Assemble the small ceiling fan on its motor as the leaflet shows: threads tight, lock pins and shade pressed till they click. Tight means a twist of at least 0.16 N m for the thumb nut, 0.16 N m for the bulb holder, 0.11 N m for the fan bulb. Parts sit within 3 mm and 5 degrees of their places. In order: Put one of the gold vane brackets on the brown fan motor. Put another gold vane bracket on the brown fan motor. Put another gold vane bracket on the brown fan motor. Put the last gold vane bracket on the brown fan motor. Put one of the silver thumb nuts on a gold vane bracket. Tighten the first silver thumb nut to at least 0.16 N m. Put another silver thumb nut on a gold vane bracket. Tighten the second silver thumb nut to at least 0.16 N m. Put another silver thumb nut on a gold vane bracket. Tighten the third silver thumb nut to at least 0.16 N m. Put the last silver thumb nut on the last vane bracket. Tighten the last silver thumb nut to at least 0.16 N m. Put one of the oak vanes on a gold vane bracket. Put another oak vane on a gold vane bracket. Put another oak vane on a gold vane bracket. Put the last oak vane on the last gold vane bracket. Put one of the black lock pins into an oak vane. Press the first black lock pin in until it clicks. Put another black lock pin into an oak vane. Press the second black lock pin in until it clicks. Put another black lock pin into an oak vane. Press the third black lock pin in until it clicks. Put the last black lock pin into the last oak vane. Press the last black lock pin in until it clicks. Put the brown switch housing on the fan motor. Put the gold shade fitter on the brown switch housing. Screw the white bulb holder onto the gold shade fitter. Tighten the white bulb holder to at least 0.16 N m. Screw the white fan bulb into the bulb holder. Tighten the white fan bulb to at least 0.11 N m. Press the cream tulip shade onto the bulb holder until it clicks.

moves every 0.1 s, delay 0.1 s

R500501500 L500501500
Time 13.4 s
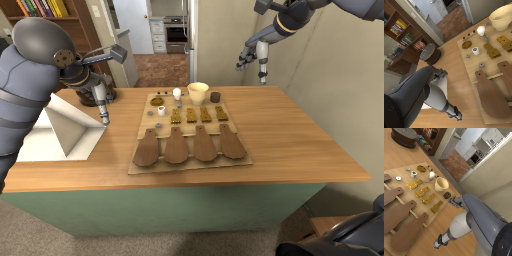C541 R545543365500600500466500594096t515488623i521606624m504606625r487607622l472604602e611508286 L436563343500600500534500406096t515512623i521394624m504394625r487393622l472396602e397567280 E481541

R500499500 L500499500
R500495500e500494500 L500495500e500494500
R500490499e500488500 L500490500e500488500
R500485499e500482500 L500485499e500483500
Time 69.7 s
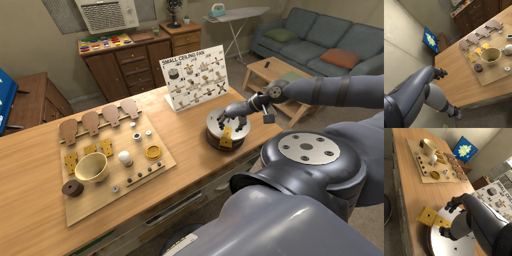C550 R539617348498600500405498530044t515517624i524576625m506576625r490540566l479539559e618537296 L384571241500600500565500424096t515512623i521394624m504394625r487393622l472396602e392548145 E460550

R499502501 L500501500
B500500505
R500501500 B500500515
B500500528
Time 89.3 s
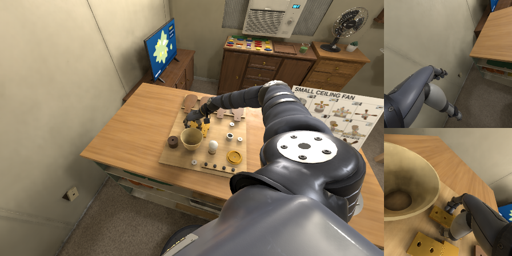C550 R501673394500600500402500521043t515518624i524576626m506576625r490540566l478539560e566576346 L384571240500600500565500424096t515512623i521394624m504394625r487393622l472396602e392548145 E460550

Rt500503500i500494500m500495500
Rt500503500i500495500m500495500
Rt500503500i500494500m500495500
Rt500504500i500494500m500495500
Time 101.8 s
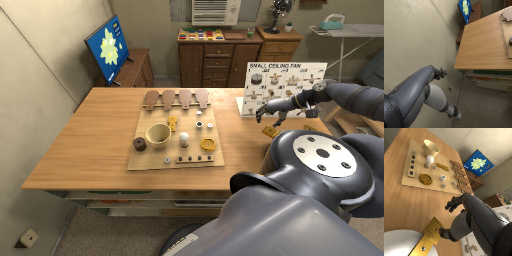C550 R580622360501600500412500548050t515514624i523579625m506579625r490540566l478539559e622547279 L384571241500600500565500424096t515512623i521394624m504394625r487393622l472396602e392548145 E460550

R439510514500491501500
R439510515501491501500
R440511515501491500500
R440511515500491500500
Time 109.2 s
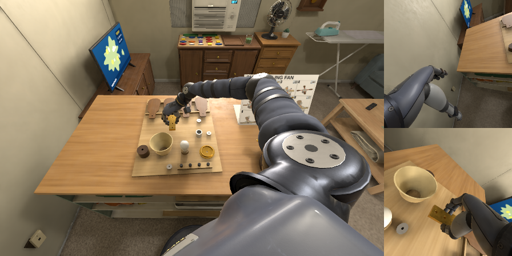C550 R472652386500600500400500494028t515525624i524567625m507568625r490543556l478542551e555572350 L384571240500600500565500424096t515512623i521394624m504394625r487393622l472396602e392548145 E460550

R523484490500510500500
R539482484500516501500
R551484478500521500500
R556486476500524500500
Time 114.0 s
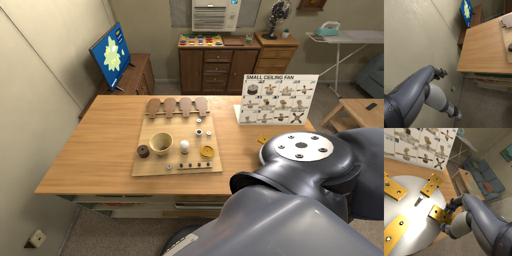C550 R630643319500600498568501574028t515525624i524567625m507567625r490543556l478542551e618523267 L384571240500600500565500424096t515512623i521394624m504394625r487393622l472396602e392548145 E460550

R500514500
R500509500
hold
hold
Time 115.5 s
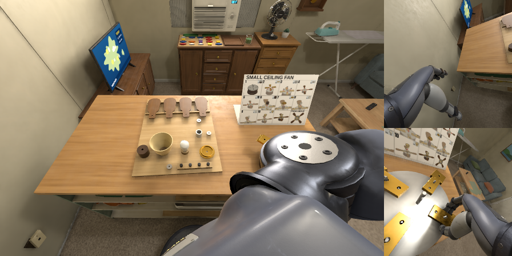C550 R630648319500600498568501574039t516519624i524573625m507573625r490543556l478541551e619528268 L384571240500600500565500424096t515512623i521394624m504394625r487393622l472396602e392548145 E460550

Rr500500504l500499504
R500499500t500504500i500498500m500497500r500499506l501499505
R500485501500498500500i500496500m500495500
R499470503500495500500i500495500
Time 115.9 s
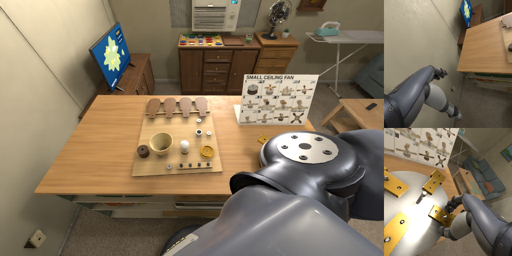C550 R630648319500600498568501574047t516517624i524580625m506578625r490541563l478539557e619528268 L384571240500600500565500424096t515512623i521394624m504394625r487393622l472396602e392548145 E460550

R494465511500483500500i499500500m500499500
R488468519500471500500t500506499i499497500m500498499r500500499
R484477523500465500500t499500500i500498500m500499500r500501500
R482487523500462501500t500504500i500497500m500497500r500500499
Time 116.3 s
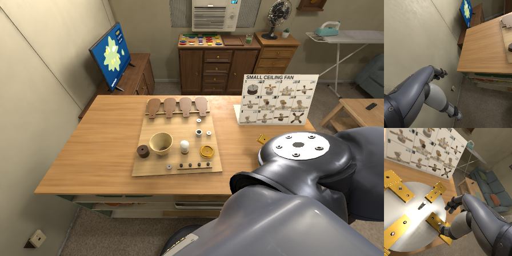C550 R627634323501600498548501588039t516521624i523576625m506574625r490540566l479539559e615516264 L384571240500600500565500424096t515512623i521394624m504394625r487393622l472396602e392548145 E460550

R480494523501462501500t500497500m500501500r500500501
R477497522501462501500t500498500m500501500
R473499522500462500500
R470500521500462500500e510525502
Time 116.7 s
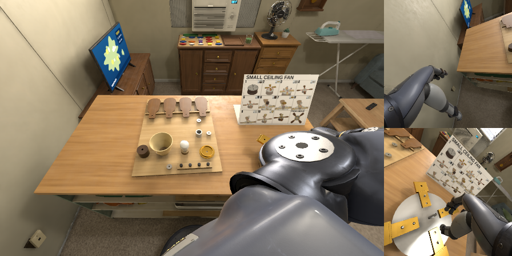C550 R618629333501600499493501600037t515521624i523573625m506573625r490540566l479539559e616521259 L384571240500600500565500424096t515512623i521394624m504394625r487393622l472396602e392548145 E460550

R464501518500462501500
R460503515500463501500
R457504512500463501500
R456505510500462501500
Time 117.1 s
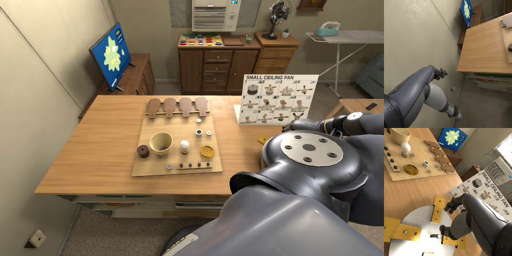C550 R603629341502600500440501580038t515520624i523573625m506574625r490540566l479539559e620531264 L384571240500600500565500424096t515512623i521394624m504394625r487393622l472396602e392548145 E460550

R459505512500462500500e505520531
R465506515500463500500e503521537
R469507518500463501500
R470507519500462501500
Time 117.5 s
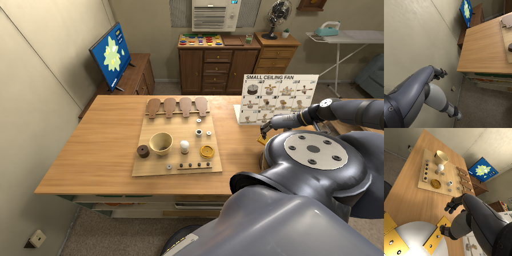C550 R585631346501600501406501535038t515520624i523573625m506574625r490540566l479539559e622539278 L384571240500600500565500424096t515512623i521394624m504394625r487393622l472396602e392548145 E460550

R470508519500462500500
R470508519499463500500
R470508519499463500500
R470509518500463500500
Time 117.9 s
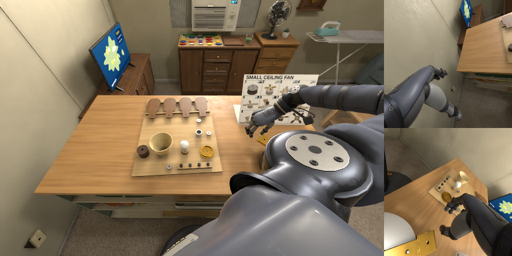C550 R572634354500600501402500478038t515520624i523573625m506574625r490540566l479539559e617545300 L384571240500600500565500424096t515512623i521394624m504394625r487393622l472396602e392548145 E460550

R470509518500462500500
R470510519500462499500
R470511519500463499500
R470512518500463500500
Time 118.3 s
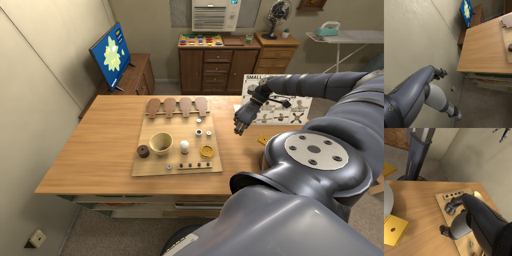C550 R559638362500600501430500428038t515520624i523573625m506574625r490540566l479539559e605552322 L384571240500600500565500424096t515512623i521394624m504394625r487393622l472396602e392548145 E460550

R470513517500462500500
R470514516500462499500e454513536
R470515515500463499500
R471516515501463499500
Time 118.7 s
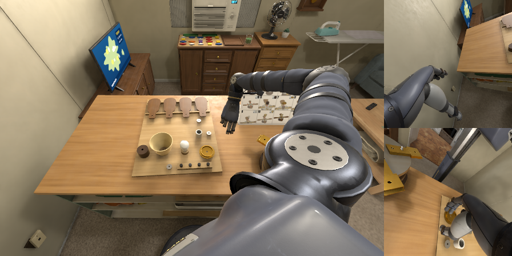C550 R546643369499600500480499402038t515520624i523573625m506574625r490540566l479539559e587559339 L384571240500600500565500424096t515512623i521394624m504394625r487393622l472396602e392548145 E460550

R471520515500462499500
R471524518500462500500
R471530521501464500500
R473535520501467500500
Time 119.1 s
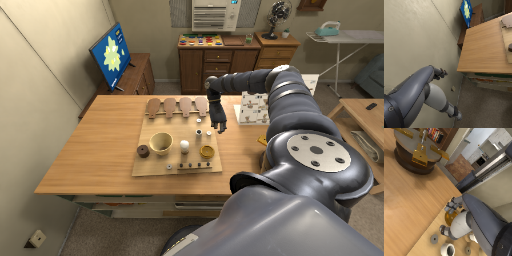C550 R533651377500600499536499407038t515520624i523573625m506574625r490540566l479539559e565566349 L384571240500600500565500424096t515512623i521394624m504394625r487393622l472396602e392548145 E460550

R481537514501477500500
R491533508501487500500
R498520503
R500508501501499500500
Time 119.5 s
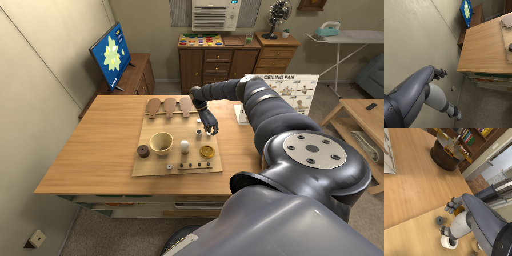C550 R525665383500600499567499426038t515520624i523573625m506574625r490540566l479539559e547575350 L384571240500600500565500424096t515512623i521394624m504394625r487393622l472396602e392548145 E460550

hold
hold
hold
R501511500
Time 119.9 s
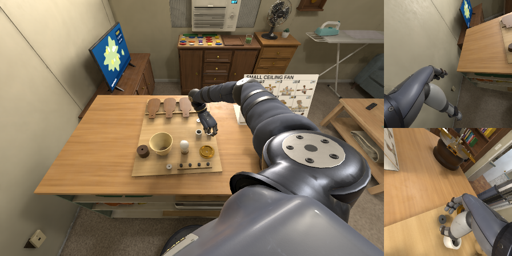C550 R525667383500600500568500426038t515520624i523573625m506574625r490540566l479539559e545576350 L384571240500600500565500424096t515512623i521394624m504394625r487393622l472396602e392548145 E460550

R503520500t500503500i500497500m500496500
R502517499t500504500i500496500
Ri500496500m500495500
Rt500504500i500496500m500496500
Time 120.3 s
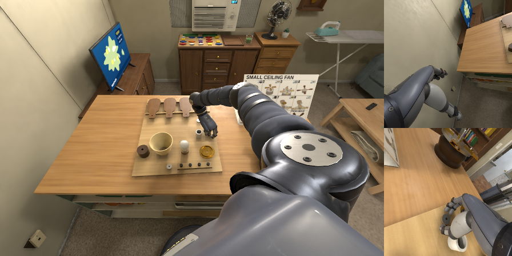C550 R525672383500600500567500426033t515523624i523571625m506571625r490540566l479539559e543580349 L384571240500600500565500424096t515512623i521394624m504394625r487393622l472396602e392548145 E460550

Ri500496500m500496500
Rt500503500i500496500m500495500
Rt500503500i500496500m500496500
Rt500504500i500496500m500495500
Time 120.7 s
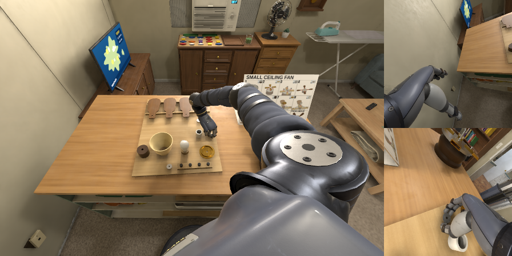C550 R525673383500600500567500426025t515526624i523566625m506566625r490540566l479539559e543580349 L384571240500600500565500424096t515512623i521394624m504394625r487393622l472396602e392548145 E460550

Rt500499500i500495500m501500500
Rt500504499i500499499m500498499r500500499
Rt501512497i499496499m500495498r500500497l500500498
Rt501519495i499494498m499493497
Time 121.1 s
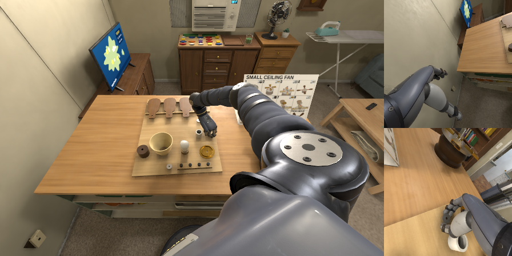C550 R525672383500600500567500426023t515526624i524563626m507564625r490540566l479539559e543580349 L384571240500600500565500424096t515512623i521394624m504394625r487393622l472396602e392548145 E460550

Rt501514497i499494499m500494498r500500497l501500497
Rt501513497i499492498m500493498r500500497
Rt501513496m500492497r500500497l501501498
Rt501514496r500500497l500500498
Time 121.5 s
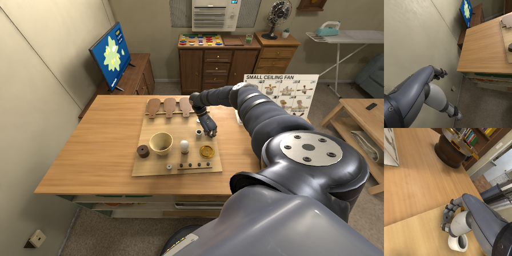C550 R525672383500600500567500426020t515528624i523564626m506563625r490540562l479539556e543580349 L384571240500600500565500424096t515512623i521394624m504394625r487393622l472396602e392548145 E460550

Rt501515496r500500497l500500498
R500500500i499492497l500500498
R500494500t501516495r500501497l500501498
R500488501l500501498
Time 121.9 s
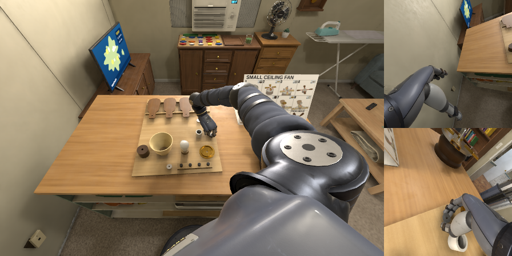C550 R525672383500600500567500426020t515528624i523563625m506563625r491540559l479540553e543580349 L384571240500600500565500424096t515512623i521394624m504394625r487393622l472396602e392548145 E460550

R500490500t501517495m499492497
Ri499491498r499501499l500501499
Rm500491497l500501499
hold
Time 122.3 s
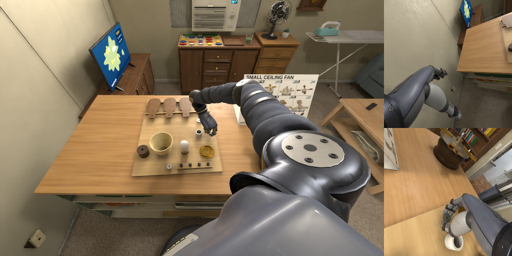C550 R525669383500600500567500426020t515529624i524564625m506563625r490541557l478541552e545577350 L384571240500600500565500424096t515512623i521394624m504394625r487393622l472396602e392548145 E460550

Rt502518495i498490497r500502499
Rm499491496
Re503506498
Re506511496
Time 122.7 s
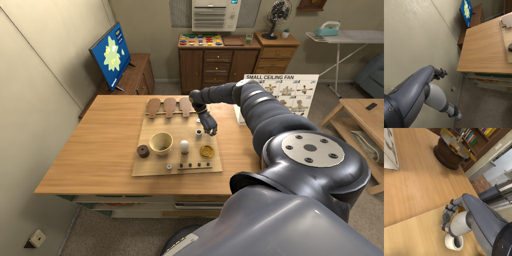C550 R525669383500600500567500426019t516529624i523564626m506562625r490543556l478542551e545577350 L384571240500600500565500424096t515512623i521394624m504394625r487393622l472396602e392548145 E460550

Re506511496
Rt501515495i499492497m500494497e505510496
Rt500513497i499493498m500495498e504510496
hold
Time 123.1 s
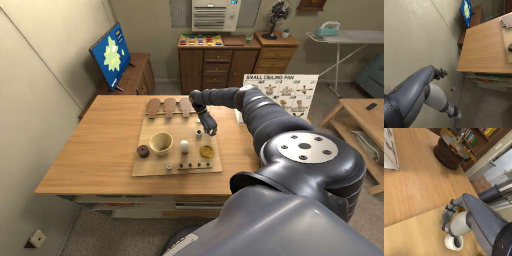C550 R525669383500600500567500426020t516528624i523564625m506562625r490543556l478542551e548582348 L384571240500600500565500424096t515512623i521394624m504394625r487393622l472396602e392548145 E460550

R500501501
Rt500513496
R500501500
hold
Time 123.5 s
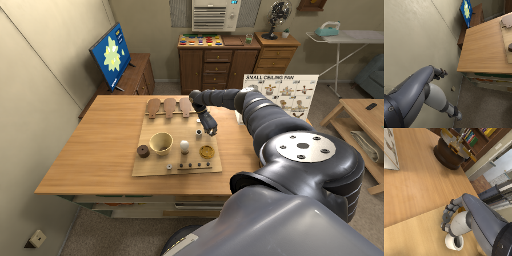C550 R525669383500600500567500426020t516528624i523564626m506563625r490543556l478542551e548583347 L384571240500600500565500424096t515512623i521394624m504394625r487393622l472396602e392548145 E460550

hold
R508489496500496500500e519494500
R518477491500490500500
R532471484500483500500t501514496i499492497m500494497
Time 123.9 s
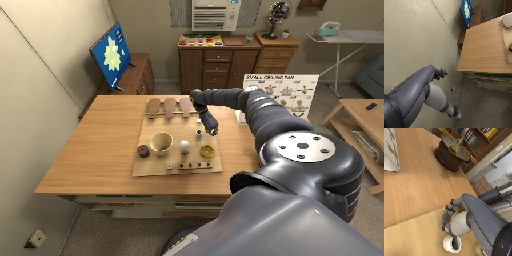C550 R528665382500600500571500429020t515528624i523564626m506563625r490543556l478542551e551582347 L384571240500600500565500424096t515512623i521394624m504394625r487393622l472396602e393548144 E460550

R543471478500477500500t501516495i499491497m500493497
R549473475499474500500t501518495i499490497m500492497
R550475474499472500500t501519494
R550477474499471500500
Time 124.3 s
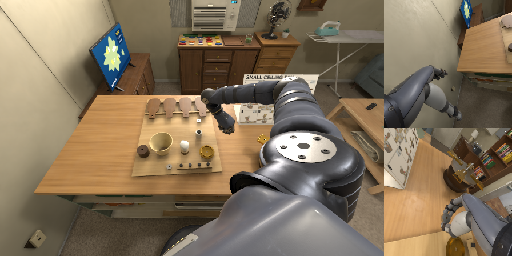C550 R546653373500600501591500458019t515529624i523564625m506562625r490543556l478542551e575571344 L384571240500600500565500424096t515512623i521394624m504394625r487393622l472396602e392548145 E460550

R550479475499471500500
R552481485499472499500
R554482494500472499500
R554483490500472500500
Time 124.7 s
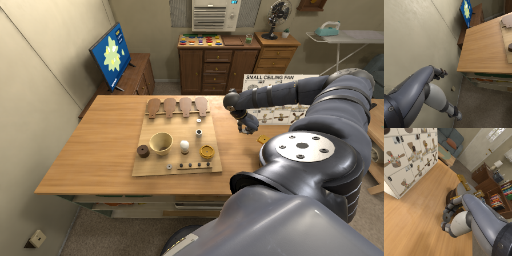C550 R569644365500600500600500500019t515529624i523564625m506563625r490543556l478542551e598557330 L384571240500600500565500424096t515512623i521394624m504394625r487393622l472396602e392548145 E460550

R552485479500473500500
R549489468500474500500e529459443
R543493463500476500500
R528500469500482500500
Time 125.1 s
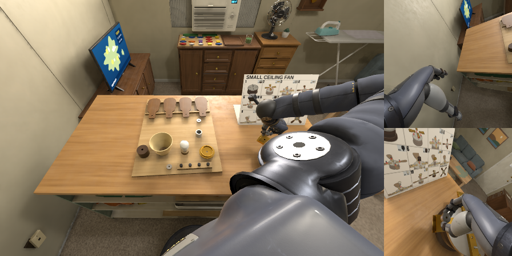C550 R591638355500600500592500539019t515529624i523564625m506563625r490543556l478542551e613540309 L384571240500600500565500424096t515512623i521394624m504394625r487393622l472396602e392548145 E460550

R515506480500489500500
R507508490500494500500
R504506496t501515496i499491497m500493497
R502503498t500512497i499492498m500494498
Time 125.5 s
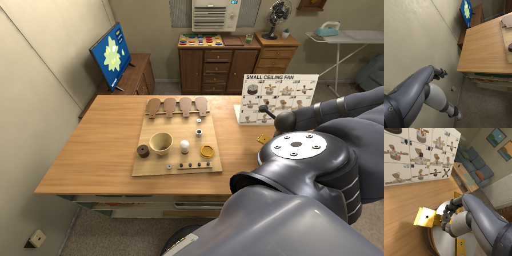C550 R598639347500600500585500553019t515529624i523564625m506563625r490543556l478542551e616531298 L384571240500600500565500424096t515512623i521394624m504394625r487393622l472396602e392548145 E460550

R501501499500500500500
R501501499
hold
R500501500
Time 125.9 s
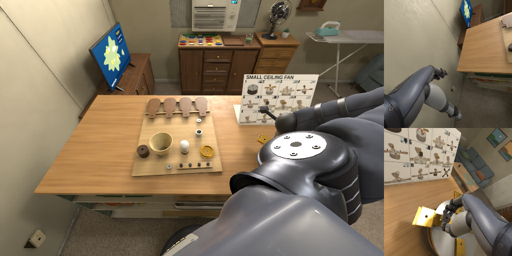C550 R598639347500600500584500553020t515528624i524563626m506563625r490543556l478542551e616531299 L384571240500600500565500424096t515512623i521394624m504394625r487393622l472396602e392548145 E460550

hold
hold
hold
R500503500
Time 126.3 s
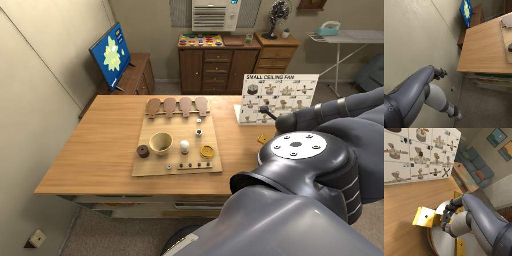C550 R598639347500600500585500553020t515528624i524563626m506563625r490543556l478542551e616531298 L384571240500600500565500424096t515512623i521394624m504394625r487393622l472396602e392548145 E460550

R499506500
R499508500t502513497
R500507500
R500505500
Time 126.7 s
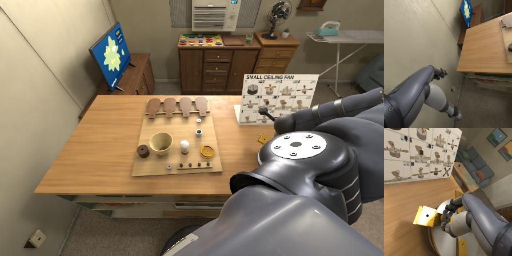C550 R598642347500600500585500553020t515528624i524563626m506563625r490543556l478542551e615532300 L384571240500600500565500424096t515512623i521394624m504394625r487393622l472396602e392548145 E460550

hold
hold
hold
R500503500t501515496i499492497
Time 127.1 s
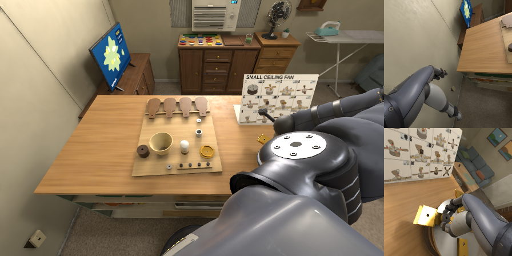C550 R598642347500600500585500553020t516528624i524563626m506562625r490543556l478542551e615533301 L384571240500600500565500424096t515512623i521394624m504394625r487393622l472396602e392548145 E460550

R500505500500503500500
R500505500500521500500
R501503501500540500500t501516495e497520517
R500501501500548500500t502517495i498492497m500493497
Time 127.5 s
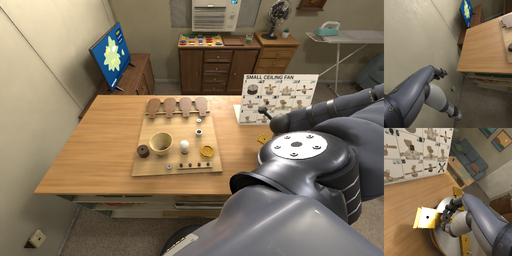C550 R598644347500600500594500534020t515528624i524563625m506563625r490543556l478542551e615535303 L384571240500600500565500424096t515512623i521394624m504394625r487393622l472396602e392548145 E460550

R501501501499550500500t503519494i498491497m500492497
R501502501499551500500t504520494e495519515
R501501501500551500500
R501501500500551500500
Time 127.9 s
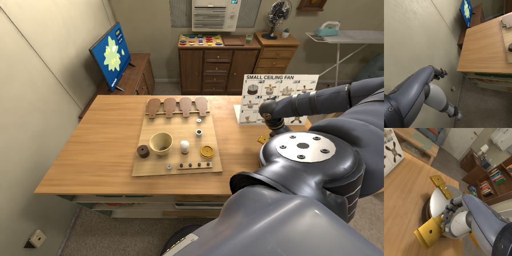C550 R598644347500600500592500462020t514528624i523563625m506563625r490543556l478542551e613543310 L384571240500600500565500424096t515512623i521394624m504394625r487393622l472396602e392548145 E460550

R501502500499551500500
R501501501499551500500
R501501501500551500500
R501501500500551500500
